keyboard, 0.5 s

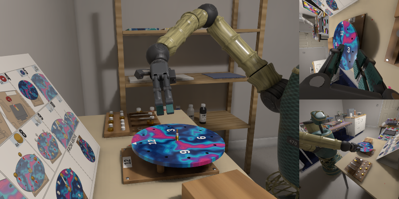R 39 178 628, 5 57 -82, 12 81 57, 35. Camera 284, -1 25 97, 100 2 0

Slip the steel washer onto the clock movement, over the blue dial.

> a43 f18 w26 i17 q10 j6
